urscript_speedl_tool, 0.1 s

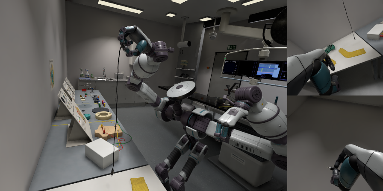R -92 -53 591, -56 49 -67, -51 -84 -19, 0, tips 25 44 133, 27 69 136, 9 56 79. L 407 329 624, 0 100 0, 80 0 60, 9, tips 24 -37 133, 26 -79 135, 8 -54 93. Base. Camera 663, 2 22 97, 100 -9 0

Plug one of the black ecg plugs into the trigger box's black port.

speedl(in_tool([0.114, -0.076, -0.065, 0.00, 0.00, 0.00]), a=5) # right
rq_move(255) # right
set_thumb([0.000, 0.000, 0.000]) # right
set_index([0.000, 0.000, 0.000]) # right
set_middle([0.000, 0.000, 0.000]) # right
speedl(in_tool([0.000, 0.000, 0.000, 0.00, 0.00, 0.00]), a=5) # left
rq_move(236) # left
set_thumb([0.000, 0.000, 0.000]) # left
set_index([0.000, 0.000, 0.000]) # left
set_middle([0.000, 0.000, 0.000]) # left
set_base([0.000, 0.000, 0.00])
